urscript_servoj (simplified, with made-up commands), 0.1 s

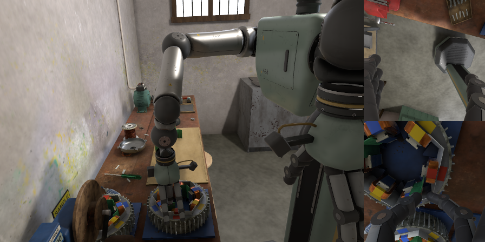R joints 94 -7 -123 79 -61 9 83, 495 57 122, 1 -4 -100, -8 100 -4, 6, tips 0 -13 145, 23 102 130, 0 11 146, -23 102 130. L joints 18 137 -21 135 -57 32 -141, 303 451 400, 0 0 -100, 0 -100 0, 126, tips 0 76 145, 23 -74 147, 0 -74 147, -23 -74 147. Torso joints 814. Base. Camera 529 684 649, -13 -92 -38, -99 16 -4
right: servoj([1.6357, -0.1236, -2.1384, 1.3760, -1.0569, 0.1571, 1.4440])
right: rq_move(242)
right: set_thumb([0.000, -0.013, 0.145])
right: set_index([0.023, 0.102, 0.130])
right: set_middle([0.000, 0.011, 0.146])
right: set_ring([-0.023, 0.102, 0.130])
left: servoj([0.3094, 2.3914, -0.3632, 2.3635, -1.0006, 0.5556, -2.4669])
left: rq_move(0)
left: set_thumb([0.000, 0.076, 0.145])
left: set_index([0.023, -0.074, 0.147])
left: set_middle([0.000, -0.074, 0.147])
left: set_ring([-0.023, -0.074, 0.147])
set_torso([0.814])
set_base([0.000, 0.000, 0.0000])

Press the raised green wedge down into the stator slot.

right: servoj([1.6463, -0.1330, -2.1702, 1.3834, -1.0216, 0.1632, 1.2813])
right: rq_move(241)
right: set_middle([0.000, 0.010, 0.146])
right: set_ring([-0.023, 0.103, 0.129])
